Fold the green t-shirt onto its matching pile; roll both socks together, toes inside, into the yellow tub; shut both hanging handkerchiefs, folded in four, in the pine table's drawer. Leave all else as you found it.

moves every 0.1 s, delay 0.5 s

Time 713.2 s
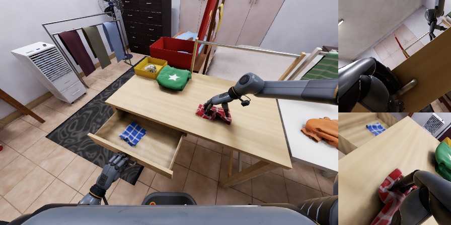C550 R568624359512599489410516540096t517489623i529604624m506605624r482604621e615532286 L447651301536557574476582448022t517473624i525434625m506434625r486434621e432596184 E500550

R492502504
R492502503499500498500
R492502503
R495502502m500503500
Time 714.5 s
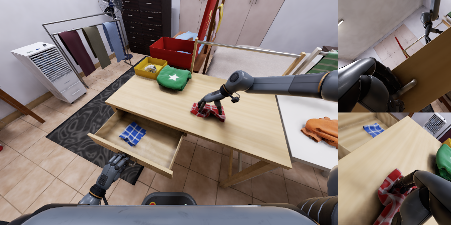C550 R560623362514598489410517539096t517490623i529603624m506604624r482603621e610532292 L447651301536557574476582448022t517473624i525434625m506434625r486434621e432596184 E500550

R496499501496500492500t500508501i500494501m500496501r500497500
R497500501497500493500t500496499i500502499m500498500r500498500
R497501502498500494500t500500499i500498499m500495500r500496500
R496501502498500495500m500495500r500496500
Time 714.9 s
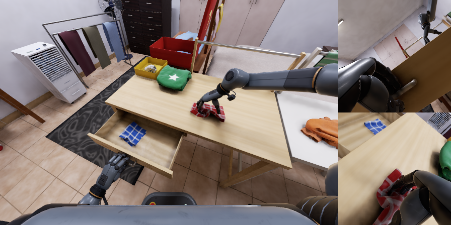C550 R559622363522596485412526539088t517495624i529601625m506600624r483598621e607530295 L447651301536557574476582448022t517473624i525434625m506434625r486434621e432596184 E500550

R497502502498500497500t500502499i500497499m500495500r500495500
R499503501500500501500t500503500i500495500m500496500
R500504499502500505500t500505500i499494500m500497500r500497500
R502504498503500508500t500507500m500498500r500495500
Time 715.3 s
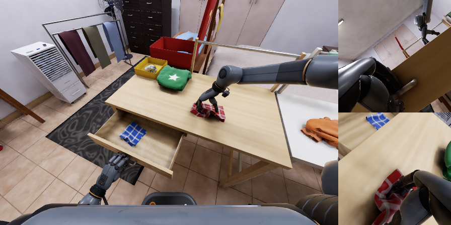C550 R558622364531593481415536538080t517500625i528597625m506596624r483595621e602527299 L447651301536558574476582448022t517473624i525434625m506434625r486434621e432596183 E500550

R503504499504500509500t500516500i499491501m500495500r500495500
R502504499504500509500t499500500i500498500m500500501r500499500
R502504499504500509500t500508500i499493500m500496500r500496500
R502504499504500509500t501514498i499490499m500493500r501493500
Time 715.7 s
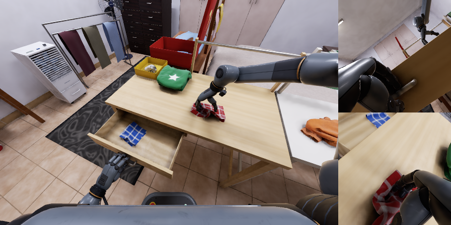C550 R556622364532593480415537537072t517502624i528591624m506589624r484589621e600527301 L447651301536557574477582447022t517473624i525434625m506434625r486434621e432596183 E500550

R502505499504500509500t501513499i499492500m500495500
R502505500504500509500t500503500i500498500m500499500r500498500
R502504499504500509500t499490500i501507500m500504500r500505500
R502505499504500510500t499485501i501510500m500506501r499508500
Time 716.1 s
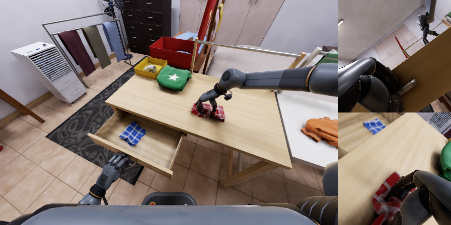C550 R556624364519597486411523539058t517510624i527585625m506585624r484585621e605531297 L447651301536557574476582448022t517473624i525434625m506434625r486434621e432596183 E500550

R502505499503500509500t500488500m500507501
R502504500502500505500m500506501
Rt500498500i500501500r500500499
R502504499t500493500i500503500m500506500r500503500
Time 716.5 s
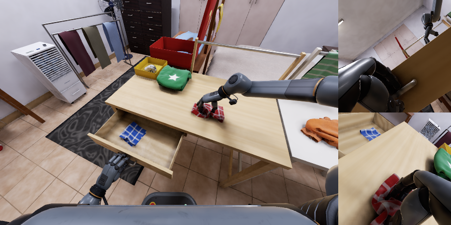C550 R557625364505600492409508540041t517521623i526577625m506580624r485579621e611536292 L447651301536557574476582448022t517473624i525434625m506434625r486434621e432596184 E500550

Rt500495500i500501500m500504500r500501500
R504504498t500490500i500505500m500507500r500505500
R504503498t500492500i500502500m500504500r500502500
R504503498t500488499i501505500m500507500r499506500
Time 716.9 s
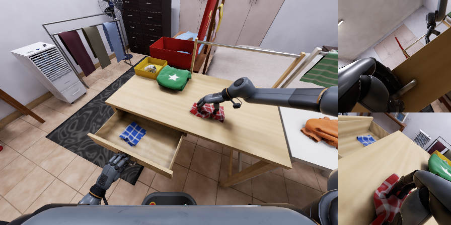C550 R557626364495600497408497540060t517509623i527586625m506587625r484586621e615540288 L447651301536557574476582448022t517473624i525434625m506434625r486434621e432596184 E500550

R503503499r500504500
R503503499t500490499i501506500m500508500r499506500
R503503499
R503503498t500492499i500505500m500509500r500505500
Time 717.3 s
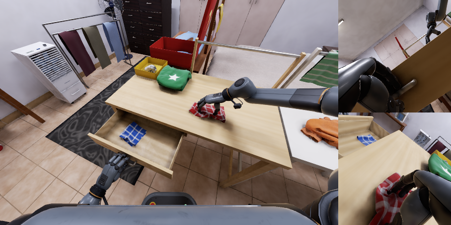C550 R558626364495600497408497540067t517506624i527588625m506591624r484588621e615540288 L447651301536557574476582448022t517473624i525434625m506434625r486434621e432596184 E500550

R503502498t500494499i500504500r500504500
R503502498i500504500m500505500r500504500
R503502499t501497499i500503500m500505500r500505500
R503502499t501498499i500503500
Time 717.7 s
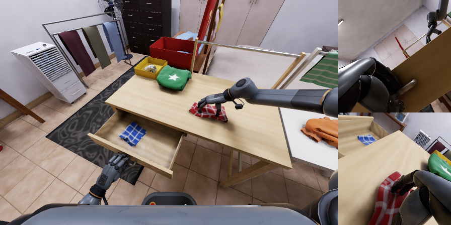C550 R559626363495600497408497540087t517493623i528595625m506599624r483596621e616540287 L447651301536557574476582448022t517473624i525434625m506434625r486434621e432596184 E500550

R503501499i500502500r500503500
R503501499t500498499i500503499m500503500r500503500
R502501499m500501500
Rt500499499
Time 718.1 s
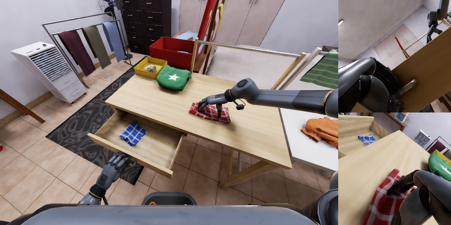C550 R560626362495600497408497540096t517487622i529601625m506606624r483601621e616540286 L447651301536557574476582448022t517473624i525434625m506434625r486434621e432596184 E500550

Rt500500499m500498500
Rt500502500m500497500
Rt500503502m500497501
Rt500503502m500496501
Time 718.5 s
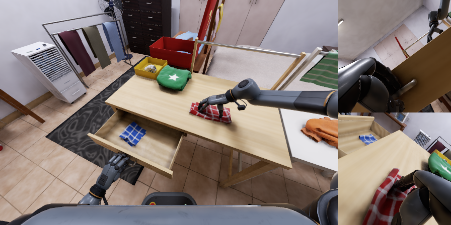C550 R561626362495600497408497540096t517485621i529605624m506611624r482606621e617540285 L447651301536558574476582448022t517473624i525434625m506434625r486434621e432596183 E500550

R501501500
Rm500497501
Rm500497501
Rt499501501
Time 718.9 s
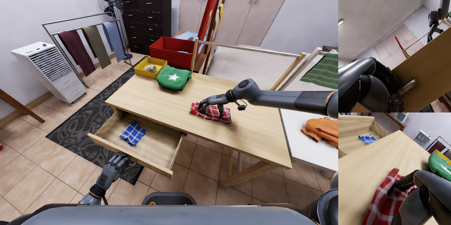C550 R561626362495600497408497540096t517485620i529606624m506610624r482606621e617540285 L447651301536558574476582448022t517473624i525434625m506434625r486434621e432596183 E500550

Rm500496500
hold
hold
hold
R501501500500500501500
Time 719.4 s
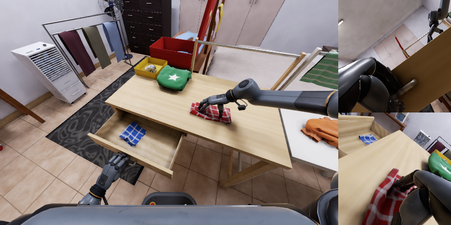C550 R562626362495600497408497540096t517487622i529606624m506608625r482606621e617540285 L447651301536557574476582448022t517473624i525434625m506434625r486434621e432596184 E500550

R501500500501500502500t499502500m500498501
R501500499501500503500m500499501
R501500499501500503500m500501500
R500500499501498502500
R499500498500496501500t500503501m500502500
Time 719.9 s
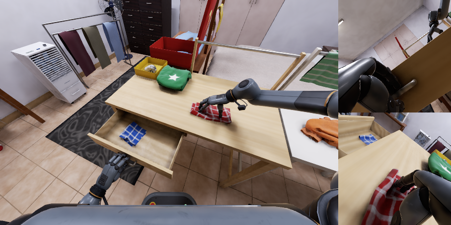C550 R562626362495600497408497540096t517487622i529606624m506606624r482606621e617540285 L447651301536557574476582448022t517473624i525434625m506434625r486434621e432596184 E500550

R499501498500494500500m500501500
R499501498500494500500t501503501
R499501498500494500500
R499501498500494500500t500503500
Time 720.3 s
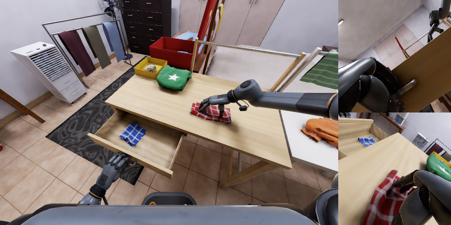C550 R562626362492600498408493539096t516488622i529606624m506605625r482606621e618541284 L447651301536557574476582448022t517473624i525434625m506434625r486434621e432596184 E500550

R498501498500495500500t500504500
R498501498500495500500
R499501497500494500500
R499501497500494500500
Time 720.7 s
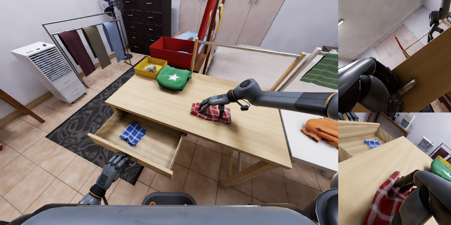C550 R562626360492600497405494532096t517489622i529606624m506606625r482606621e618542285 L447651301536557574476582448022t517473624i525434625m506434625r486434621e432596184 E500550

R499501497500494500500
R499501498500494500500t501501500
R499501498500495500500
R499501498500495500500
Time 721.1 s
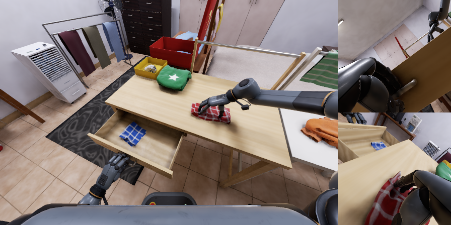C550 R561626359493600496403495524096t517492622i529606624m506606625r482606621e617542286 L447651301536557574476582448022t517473624i525434625m506434625r486434621e432596183 E500550

R499501498500496500500
R499501499500498500500
R500501499500499499500t500501501
R500501499500499499500
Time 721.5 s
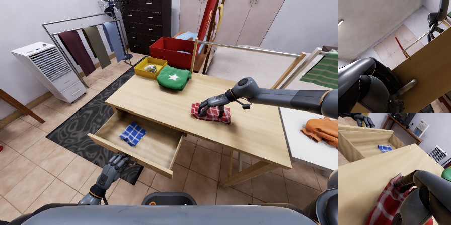C550 R561626358495600496401495515096t517492622i529606624m506606625r482606621e616542287 L447651301536558574476582448022t517473624i525434625m506434625r486434621e432596183 E500550

hold
hold
hold
hold
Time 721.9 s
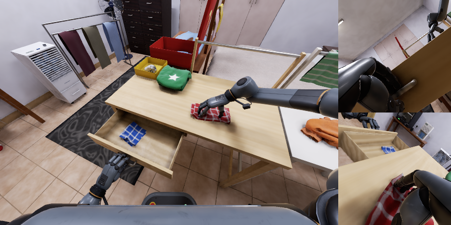C550 R561626357496600496401496511096t518492622i529606624m506606625r482606621e615542288 L447651301536558574476582448022t517473624i525434625m506434625r486434621e432596183 E500550

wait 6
Rm500500499
hold
hold
hold
Rm500500501
hold
Rt501500500
hold
hold
hold
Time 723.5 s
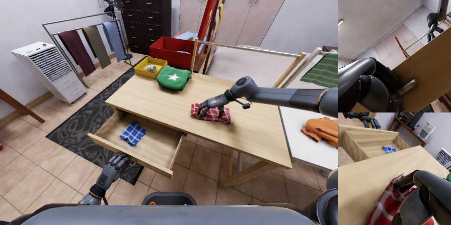C550 R561626357497600496401497510096t517492622i529606624m506606624r482606621e615542288 L447651301536558574476582448022t517473624i525434625m506434625r486434621e432596183 E500550

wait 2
R500498500
R500495500
R500490500t500499500
R500486500t499496500
R500486500
R500488500t499500501i500497501m500497500r500497500e499491500
R501489501499501499500e499489499
R503491500499502497500t500501501m500498500e501493497
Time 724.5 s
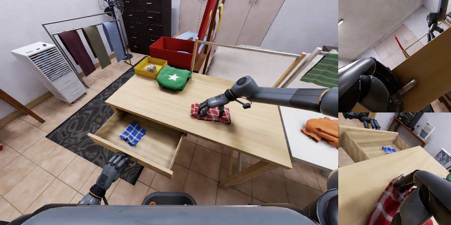C550 R561625357496600495401497510096t518492622i529606624m506606625r482606621e615542287 L447651301536558574476582448022t517473624i525434625m506434625r486434621e432596183 E500550

R507492499499502496500t500503501i500497501r500498500e502495496
R510492499500502497500t500511503i499493502m500497500r500496500e501493497
R512492500500502497500t500504501i500496500m500495500e502493495
R514492499499502497500t500507501i500497500m500498500r500496500
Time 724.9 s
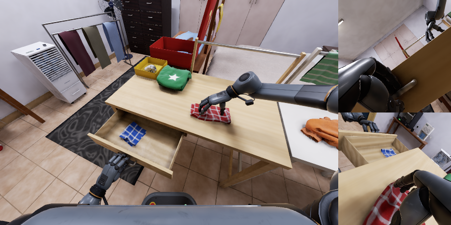C550 R561620357496600496401497510096t517488622i529605624m506606625r482605621e616538286 L447651301536558574476582448022t517473624i525434625m506434625r486434621e432596183 E500550

R516492499499502497500t500497499i500503499m500499500r500498500
R518493499499502496500t500501499i500498499m500495500r500495500
R518494499499502496500t500501499m500495500
R518494499500502497500i500496500m500495500r500495500
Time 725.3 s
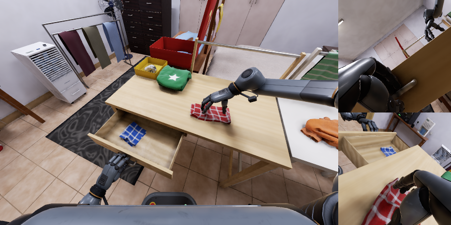C550 R564616357501600495401502513091t517494624i528600625m506603625r483601621e616535285 L447652301536557574476582448022t517473624i525434625m506434625r486434621e432596183 E500550

R518494498499501497500t500502500m500499500
R517495498499501496500t500509501i500494501m500497500r500496500
R516496499499502496500t499502500i500499500m500498500r500498500
R515496499499502497500t500503500i500497500m500495500r500496500
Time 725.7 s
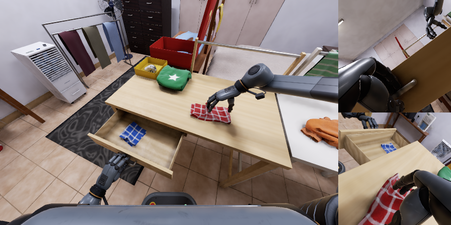C550 R571613356506600493402507516085t517497624i528598625m506599625r483597621e617533282 L447652301536557574476582448022t517473624i525434625m506434625r486434621e432596183 E500550

R513496500500502497500t500501499i500498499m500495500
R511497500500502496500t500503500m500495500r500495500
R507498499499502496500t500503500i500496500m500495500
R504499499499502497500i500498500m500499500
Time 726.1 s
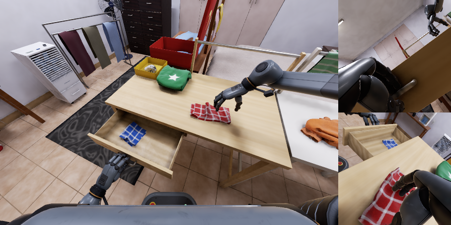C550 R579610356511599493402512518076t517501624i528593625m506594625r483592621e619531280 L447652301536557574476582448022t517473624i525434625m506434625r486434621e432596183 E500550

R502499500t500514499i499492500m500497499
Rt500502500i500497500m500499500
Rt500510500i499493500m500495500
Rt500495500i500502500m500500501
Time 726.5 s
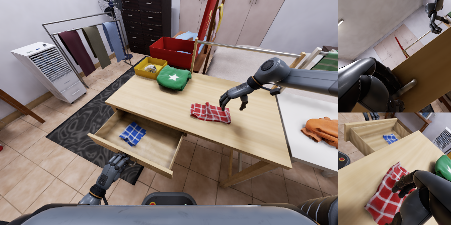C550 R585608355516598492404517521067t517505624i527589625m506589625r484588621e619530278 L447652301536558574476582448022t517473624i525434625m506434625r486434621e432596183 E500550

R499500500m500501500
R496501501501500503500
R493501503502501506500t500497500
R488502505502501507500
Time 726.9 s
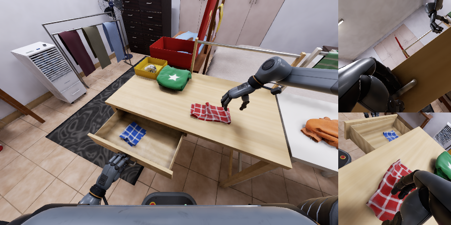C550 R586608355518598490405520523054t517513624i527583625m506585624r484585621e619530278 L447652301536558574476582448022t517473624i525434625m506434625r486434621e432596183 E500550

R483503507502500507500t500499500i500501500m500501500r500501500
R478504508501500507500t500499500
R476505509502501507500
R476506509502501507500
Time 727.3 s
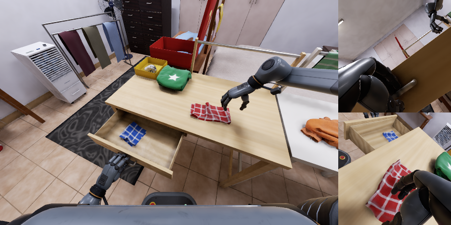C550 R585608355516598491404518523059t517509624i527585625m506585625r484585621e619530278 L447652301536558574476582448022t517473624i525434625m506434625r486434621e432596183 E500550

R477507508502500507500t500499500i500501500m500501500
R480506507502500507500
R484506506502501507500e498506505
R488507504e498504504
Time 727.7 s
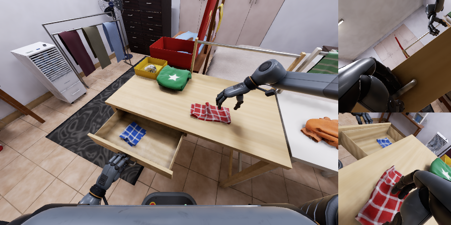C550 R578610358506600493403507524061t517508624i527586625m506586625r484586621e619533280 L447652301536558574476582448022t517473624i525434625m506434625r486434621e432596183 E500550

R489509503e496504507
R490511502500500501500
R492511502
R493511502
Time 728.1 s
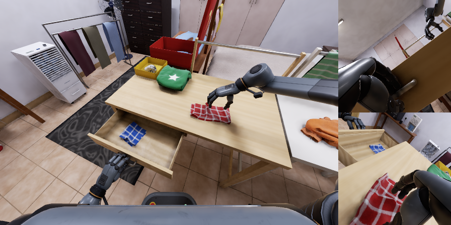C550 R567612362495600496403496525062t517507624i527586625m506587625r484586621e617536283 L447652301536558574476582447022t517473624i525434625m506434625r486434621e432596183 E500550

R495510502
R496508501
R497506500
R499505500
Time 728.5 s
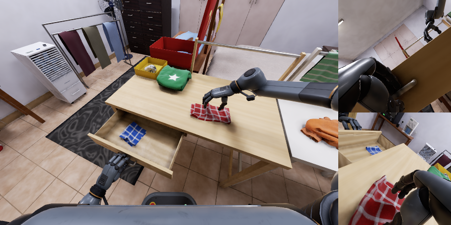C550 R562616364491600497404492525063t517507624i527587625m506587625r484586621e616538286 L447652301536558574476582448022t517473624i525434625m506434625r486434621e432596183 E500550

R500505500
R500505500501500501500
R500506500
R500506500500500501500
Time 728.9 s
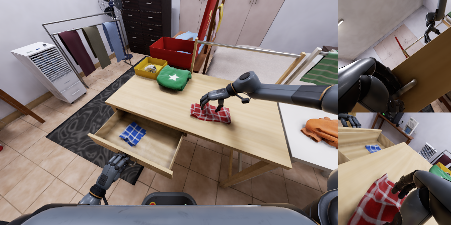C550 R560620365491600497404492525063t517507624i527586625m506587625r484586621e615541288 L447652301536558574476582447022t517473624i525434625m506434625r486434621e432596183 E500550

R500505500500500501500
R500505500
R500505500500500501500
R500505500500500500500
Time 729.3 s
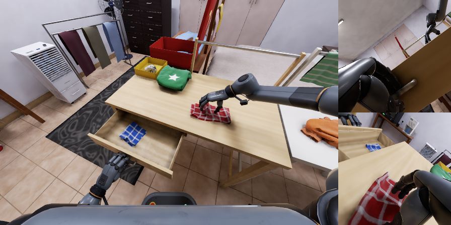C550 R559623365490599497404491525063t517507624i527587625m506587625r484586621e615542288 L447652301536558574476582447022t517473624i525434625m506434625r486434621e432596183 E500550

R500506500500500498500
R500506500499500498500
R500506500499500498500t500499500i500502500m500502500r500502500
hold
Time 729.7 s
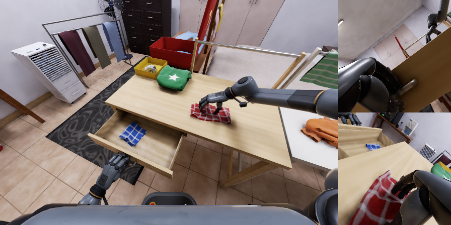C550 R559625365489599498404490525063t517507624i527587625m506587625r484586621e615544289 L447652301536557574476582448022t517473624i525434625m506434625r486434621e432596183 E500550

R500505499t499497500i500503500m500503500r500503500
R499505500t499497500
Rt499496500i500502500m500502500r500502500
R500505500t499496500i500502500m500502500r500502500
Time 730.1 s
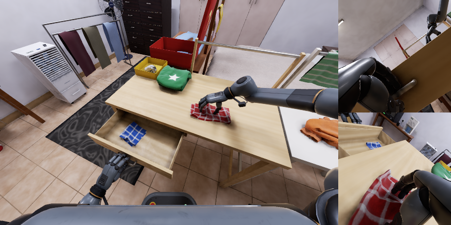C550 R559625365491600497404492525064t517506624i527587625m506587625r484586621e614543290 L447652301536557574477582448022t517473624i525434625m506434625r486434621e432596184 E500550

R500505500500499500500t499496500i500502500m500502500r500503500
R500505500t499495500i500502500m500503500r500503500
R500504500t499495500i500503500r500503500
R499504500t500495500m500503500r500503500
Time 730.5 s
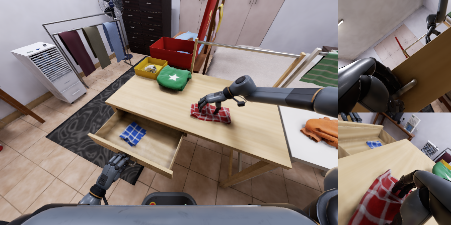C550 R559626365493600497404494526069t517504623i527589625m506590625r484589621e614543290 L447652301536557574477582448022t517473624i525434625m506434625r486434621e432596184 E500550

R499504500t500494499i500503500m500503500r500503500
R499504500
Rt500495499i500503500m500503500r500503500
R500503500
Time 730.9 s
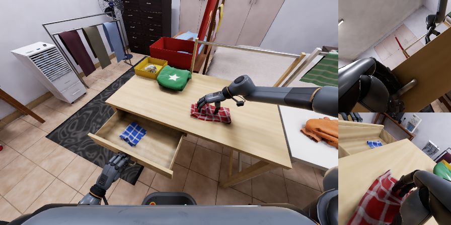C550 R558626365494600497403495525074t517501624i528592625m506592625r483592621e613543291 L447652301536557574477582448022t517473624i525434625m506434625r486434621e432596184 E500550

R500503500t500496500i500503500m500503500r500503500
R499503500499501500500
R499503500t501498500m500502500
Rt501500500r500501500
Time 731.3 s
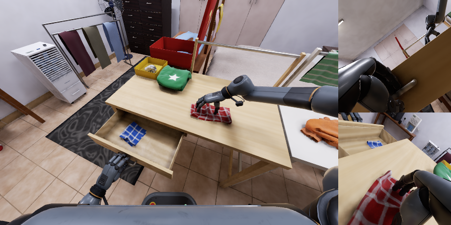C550 R557626365494600497403494525083t516495623i528595625m506596625r483596621e613543291 L447652301536557574477582448022t517473624i525434625m506434625r486434621e432596184 E500550

Rt501502501
hold
Rt501503501
hold
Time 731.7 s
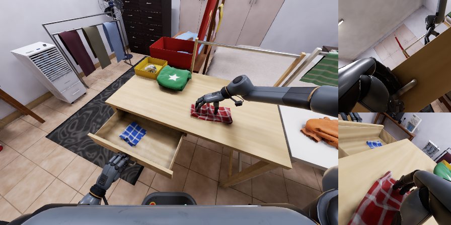C550 R556626366494600496403495525091t516491623i528599625m506599625r483599621e613543291 L447652301536557574476582448022t517473624i525434625m506434625r486434621e432596184 E500550

R501502499501500503500t501504501i500498500m500499500r500495500
R502501499501500504500t501510502i500494501m500497500r501494500
R504502499501500504500t501505501i500497500m500496500r500498500
R504503499t500506501i500498500m500499500r500497500
R504503499500500502500t500517502i500493501m500496500r500497500
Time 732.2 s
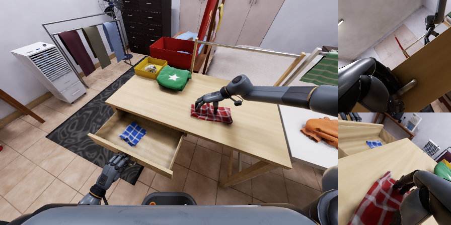C550 R556626366494600496403495525092t516491623i528599625m506600625r483599621e612543292 L447652301536557574476582448022t517473624i525434625m506434625r486434621e432596184 E500550

R504504499t500522502i499489501m500494500r500496500
R504504498500500502500t501531500i499485500m500491500
R504505498t500497499i500503499m500497500r500496500
R504506498500500503500t500494498i500503499m500495500r500496500
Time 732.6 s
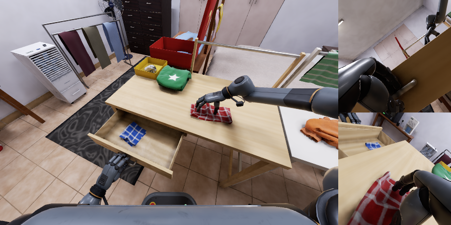C550 R557625366490600498404491525084t517495624i528595625m506597625r483595621e613544291 L447652301536557574476582448022t517473624i525434625m506434625r486434621e432596184 E500550

R504506499t500490498i500503499r500496500
R504506499500500500500t500496499r500497500
R503506499499500498500t500502500i500498500m500497500r500495500
R502506499499500497500t500498500i500499500m500499500r500499500
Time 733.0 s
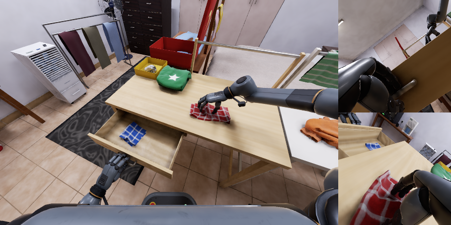C550 R559625365490599498404490525054t517515626i527582626m506589625r483591621e614544290 L447652301536557574476582448022t517473624i525434625m506434625r486434621e432596184 E500550

R501506499499500497500
R500506499499500497500t500495500
R501506499499500497500t500494500i500502500m500502500r500502500
R501506499t500493500
